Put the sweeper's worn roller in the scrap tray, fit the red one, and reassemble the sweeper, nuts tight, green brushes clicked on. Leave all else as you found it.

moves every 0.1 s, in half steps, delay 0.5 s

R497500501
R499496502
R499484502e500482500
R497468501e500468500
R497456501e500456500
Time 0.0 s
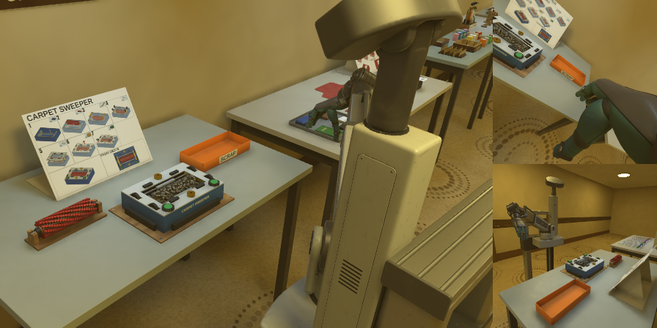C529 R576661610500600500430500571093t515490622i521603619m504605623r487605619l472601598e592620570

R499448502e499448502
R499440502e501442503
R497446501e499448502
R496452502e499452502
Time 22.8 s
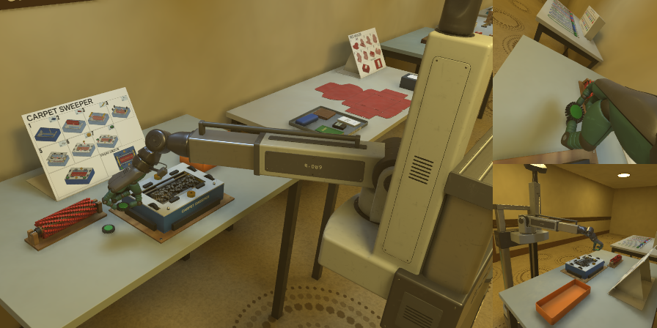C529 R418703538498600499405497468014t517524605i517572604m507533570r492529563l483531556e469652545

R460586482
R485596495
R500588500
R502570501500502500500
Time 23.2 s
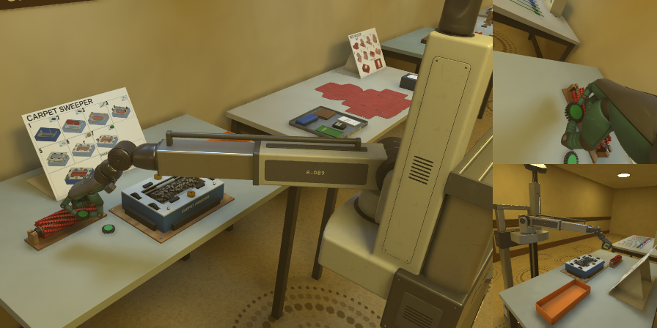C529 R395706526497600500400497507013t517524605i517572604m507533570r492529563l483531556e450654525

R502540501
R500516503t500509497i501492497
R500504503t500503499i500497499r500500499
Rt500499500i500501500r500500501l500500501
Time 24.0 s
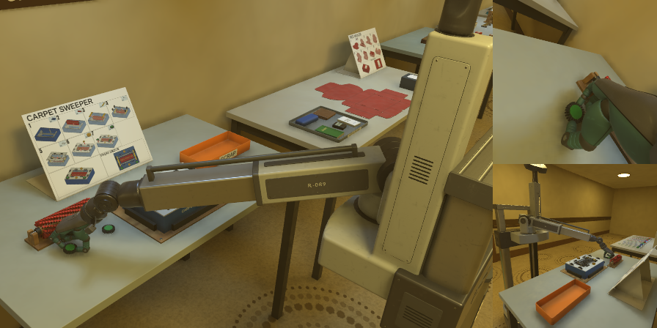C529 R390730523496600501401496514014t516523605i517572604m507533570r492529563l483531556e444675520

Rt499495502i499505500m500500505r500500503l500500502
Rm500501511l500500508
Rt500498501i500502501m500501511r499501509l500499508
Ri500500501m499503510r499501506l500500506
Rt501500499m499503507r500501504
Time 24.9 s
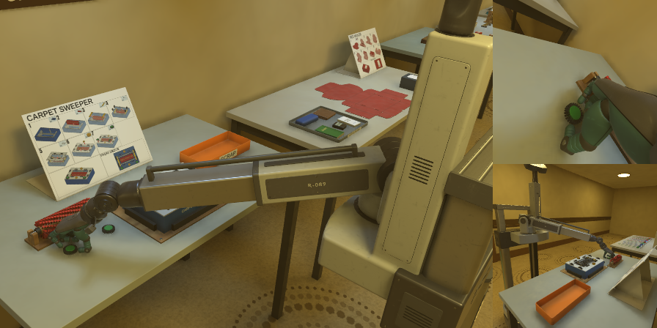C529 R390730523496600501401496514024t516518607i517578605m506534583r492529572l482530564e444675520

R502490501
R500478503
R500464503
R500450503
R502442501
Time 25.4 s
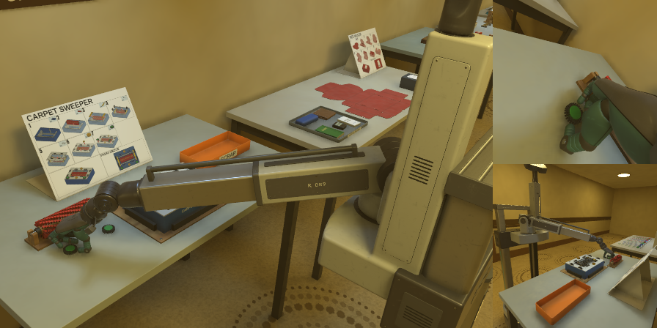C529 R390730523496600501401496514024t517518606i517578605m506536586r492531576l482532566e444675520

R502440501
R499444502
R499454502
R500472503
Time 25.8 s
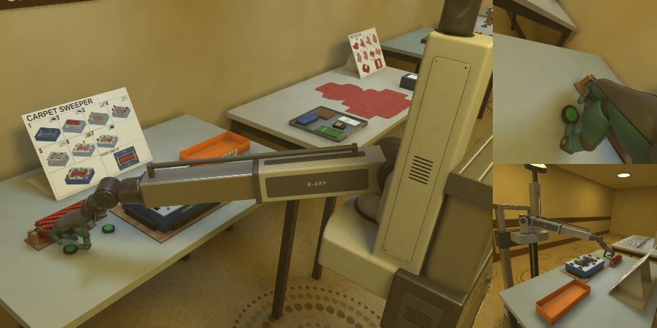C529 R390725523496600501401496514024t517518606i517578606m506537586r492531578l482532570e445669521

hold
hold
hold
Rt500499501i500501501m500500501
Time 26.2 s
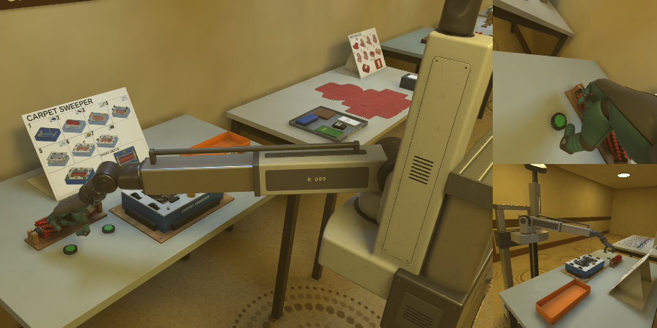C529 R390712523496600501401496514024t517518606i517578605m506537586r492531578l482532570e445659520

Rt500495506i500507508m500505507
Rt502487513i502516514m499524529
Rt501478514i503518512m499545534
Rt498478509i507517505m501554525
Rt499485503i506509500m502546509
Ri504505499
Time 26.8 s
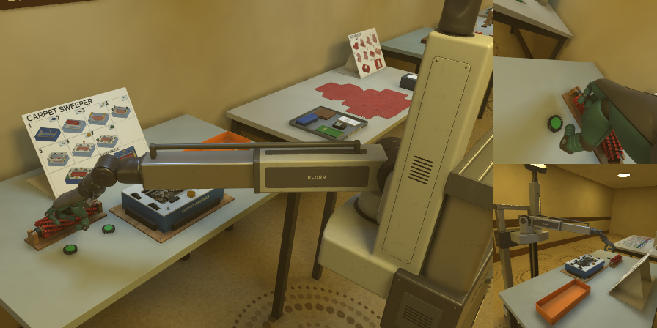C529 R390710523496600501401496514027t517516608i516581608m506538588r492531578l482532570e445658521

Rt499498500
hold
R502484504t498500500
R505454510
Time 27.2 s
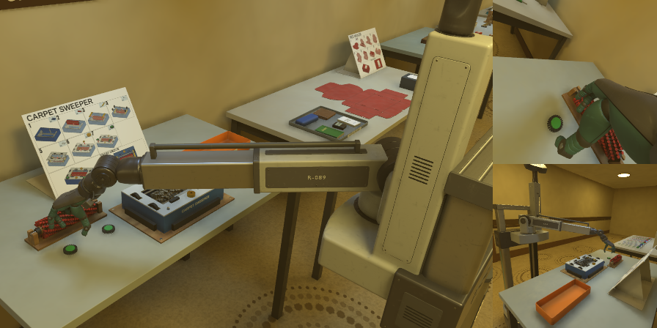C529 R390710523496600501401496514085t517494622i521601620m505587623r492531578l482532570e445658521

R513442522500510500500
R524452537500528500500
R532468552500548500500t500503500i500497501m500497500
R540486564498564499500t500507500i500493502m500493500
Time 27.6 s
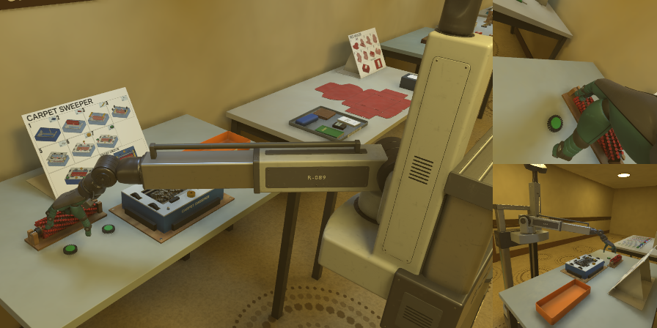C529 R390710523496600501401496514093t516490622i524604619m507605623r492531578l482532570e445657521

R543496572498574499500t500510500i500491503m500490500
R547500578500576500500t500510500i500492502m500489500
R550502580501574498500t500510500i500493502m500489500
R553504583500576497500t500511500i500492502m500490500
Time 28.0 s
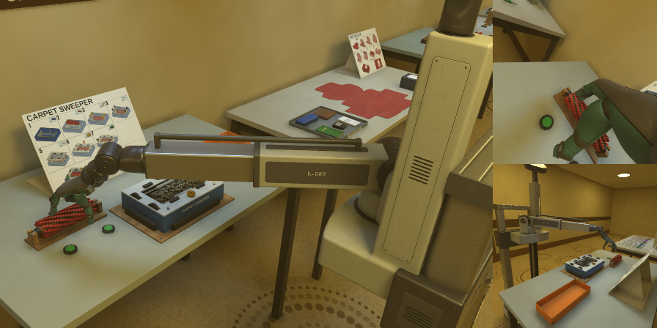C529 R394700529496600501404496528093t515490622i524604619m507605623r492531578l482532570e449648522

R550504583500576497500t500510500i500490501m500490500
R548504582500576497500t500508500i500489501m500489500
R551502581500576497500t500506500i500490500m500489500
R551502584500576497500t500505500i500491500m500495500
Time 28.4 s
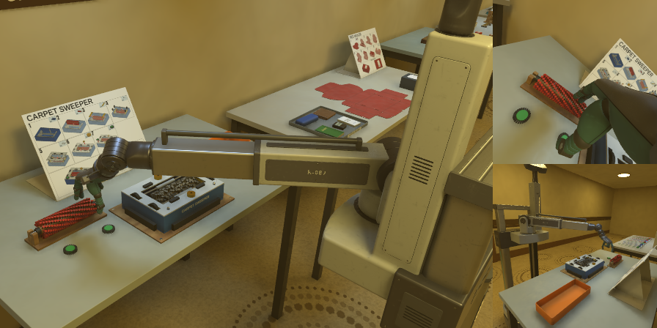C529 R405699546497600501437497577074t515503622i524593622m507591623r492531578l482532570e452648524

R550502583501574498500t500505500m500496500
R550504583500574500500t500506500i500499500
R551504581498574499500t500500499i500498500
R551504581498576499500t500501500
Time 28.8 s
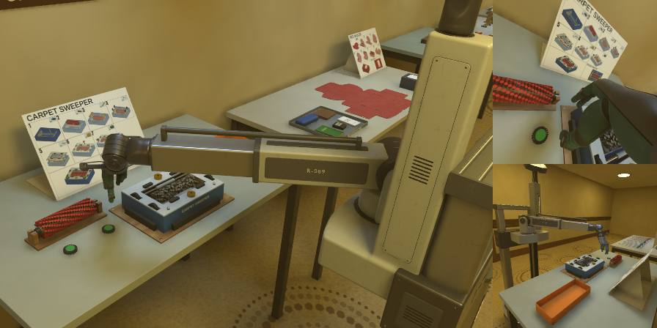C529 R414699561499600501481499598052t515513622i524582623m507579623r492531578l482532570e448648532

R550504583498576499500t500502500
R551504584498576499500t500505499i500496499m500497499
R546502575498568499500t500502500i500499500m500499500
R537502561498556499500
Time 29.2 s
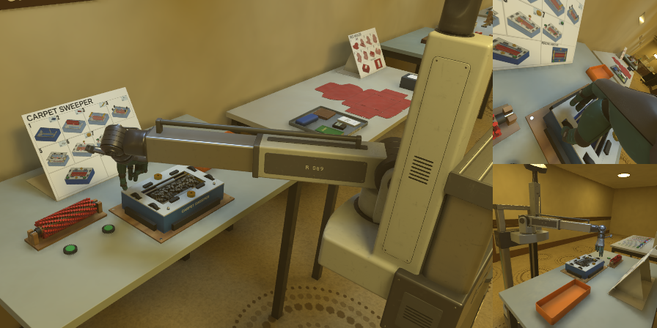C529 R425700578499600501535499594040t515520622i524575623m506574623r492531578l482532570e443648547

R526502541498536499500m500501500
R511500518498514499500
hold
R500500503
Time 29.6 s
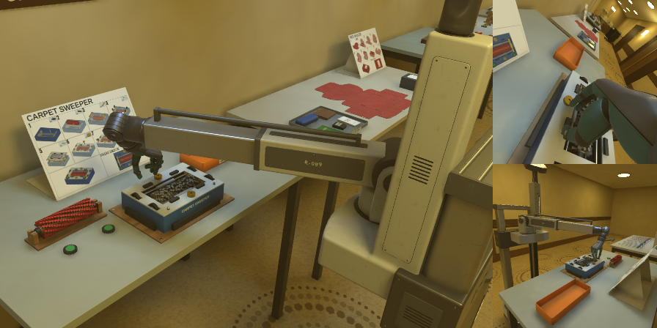C529 R436700595499600500579500561035t515522622i524572623m506572623r492531578l482532570e440649569

R500500503500500500500
R503510503
R503530503
R503538503501500498500
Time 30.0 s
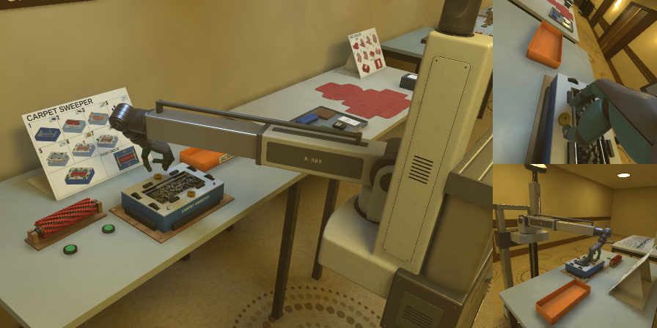C529 R440701602500600500591500542036t515522622i524573623m506573623r492531578l482532570e440649577

R503530503
R502516501
hold
hold
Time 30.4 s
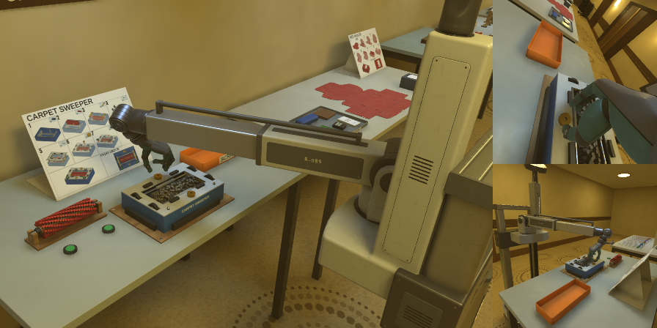C529 R440703602500600500591500542036t515522622i524573623m506573623r492531578l482532570e440651577

Rt500502500i500495500m500499500
Rt500506500i500492500m500495500
Rt500509500i500492500m500492500
Rt500505500i500494499m500495500
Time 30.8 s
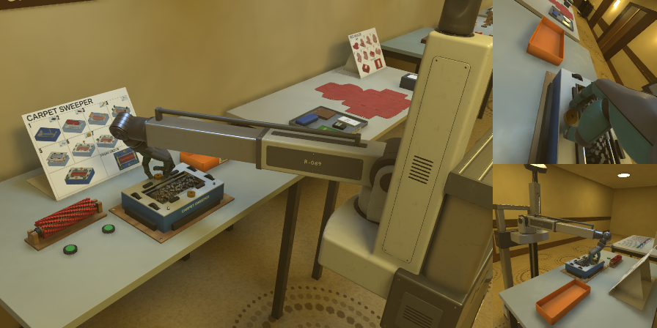C529 R441708602501600500591499542036t515522622i524573623m506573623r492531578l482532570e440655577

Rt500500499m500495500
Rt500505498i499496499m500499499
Rt501516495i498491499m499494498r500499497l501500498
R500500503t503526491i498486497m499489496r500499496l502499496
R500500503500494500500t503529489i498484496m499488495r500499496
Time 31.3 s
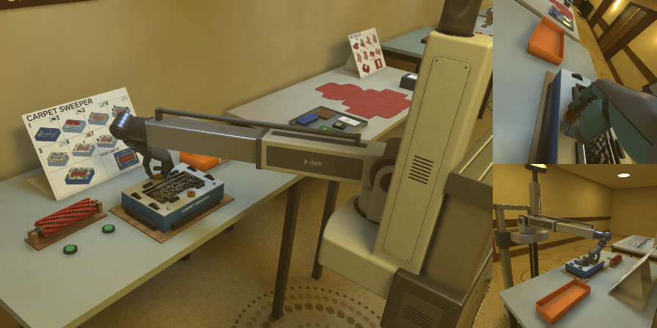C529 R441708602500600500591499542024t515527623i524565623m506566623r492531578l482532570e440655577

R502500501499454502500m500487495r500499496l502499496
R502500501499412502500t503529488r500499496l501499496
R503500500500392500500r500499496l501499496
R502500501500388500500r500499496l501500496
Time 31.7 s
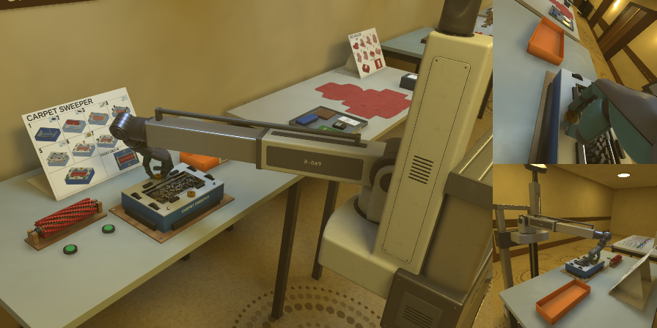C529 R440708602501600501591499542020t515528622i524563623m506564622r492531576l482532568e440655577

R502500501502388501500t503527488m500489495r500499496
R503500503502388501500t503526490i497488497r500499496l500500498
R504500501502386501500t503524491m499490496r500499496l500500498
R504502501500388500500t502523491i497489497m499491496r500500496
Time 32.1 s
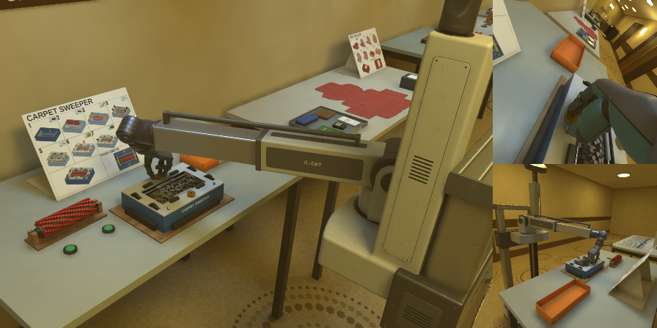C529 R440708602500600500556500583019t515529622i525561623m506563622r492529571l483530563e451655568

R503502503499390502500m500492497l500501499
R503500503500392503500t500524490i497487496m500491496r500500497l500501499
R503500503500392503500t500527489i497485496m500489496r499500497
R503502503499394502500i497483495m500488495
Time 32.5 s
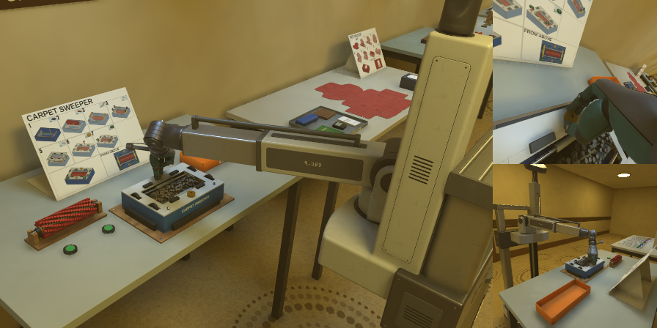C529 R440708602501600500477500597019t516529622i524562623m506563622r492528567l483530559e473655566

R502502504499392502500m500487495
R502502504499388502500
R502500504497386500500
R502500504497386500500
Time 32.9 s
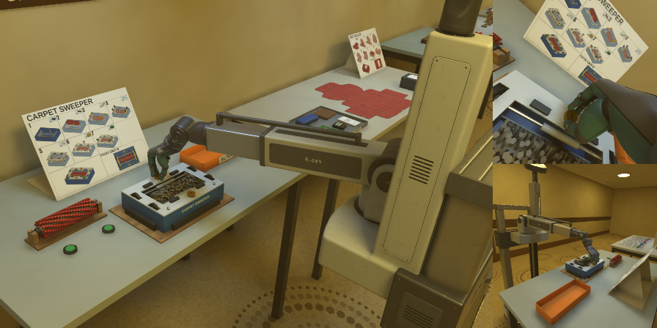C529 R441708602501600500414501550019t517530621i524564623m505564622r492528564l483531557e487655578

R500502506497386500500
R502502504497386500500t500523491i498485496m500489495
R502502504498388499500t500510497i499494499m500495498r500500499
R499502504498390499500t501500500i500501500m500501500r500500501
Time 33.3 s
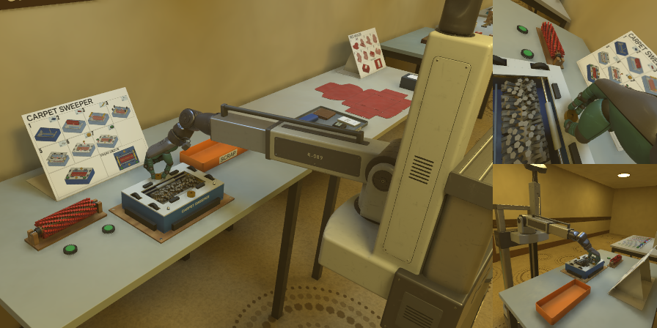C529 R441708602501600501404501472019t516530622i524564623m505564622r492528564l483531557e486655597

R499500504497424497500t501500500r499500500
Rt500499500i500501500m500501500r500500499
Rm500501500r500500499
Rt499498500i499502500m500502500
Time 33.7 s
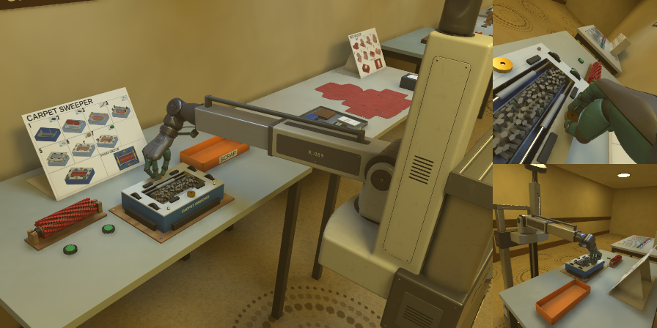C529 R441708602499600501465501406020t516529622i524564623m505565622r492528564l483531557e470655612

Rt499494500i499507500m500506500r500500503l500500502
R502500501500498500500t498494500i500507499m501506500l500500505
Rt498494500i500504499m501503500r500502508l500501510
R502500501500500500500i500500499r500501506l500500505
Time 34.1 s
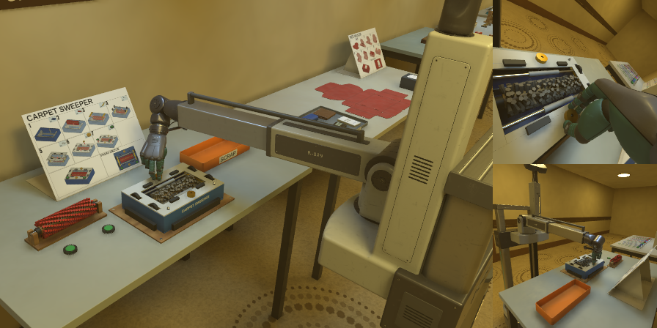C529 R441708602500600500488500401023t517528622i524566623m505567623r492528565l483531557e460655615

Ri500499500l500500506
R500498503500508500500r499501503l500501506
R499496502500546500500t499500500r499501503
R502496501500588500500t500502500r500501503l500501502
R503496500500608500500r500501502l500501502
